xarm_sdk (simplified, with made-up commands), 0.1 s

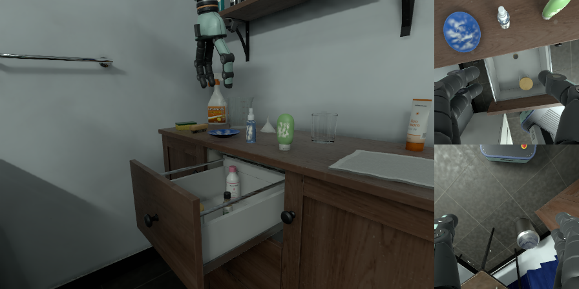R 532 8 498, 0 0 -100, 0 100 0, 152, tips 0 -92 177, 15 90 178, -15 90 178. L 366 776 433, 7 12 -99, 60 -80 -5, 95, tips 0 64 177, 15 -54 178, -15 -54 178. Camera 462 53 403, -13 97 -22, 99 13 -3
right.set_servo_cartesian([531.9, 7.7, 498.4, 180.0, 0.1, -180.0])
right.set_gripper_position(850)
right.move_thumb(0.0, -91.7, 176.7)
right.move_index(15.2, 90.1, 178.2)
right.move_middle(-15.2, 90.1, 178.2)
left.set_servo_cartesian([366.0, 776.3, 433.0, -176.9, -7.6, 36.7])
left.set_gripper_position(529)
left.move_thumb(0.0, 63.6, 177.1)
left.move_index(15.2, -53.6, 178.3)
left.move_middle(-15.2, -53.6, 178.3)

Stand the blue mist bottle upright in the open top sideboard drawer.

right.set_servo_cartesian([531.9, 7.4, 498.5, 180.0, 0.0, -180.0])
left.set_servo_cartesian([401.8, 803.1, 413.8, -177.7, -11.1, 45.8])
left.set_gripper_position(435)
left.move_thumb(0.0, 54.6, 177.1)
left.move_index(15.2, -43.6, 178.3)
left.move_middle(-15.2, -43.6, 178.3)
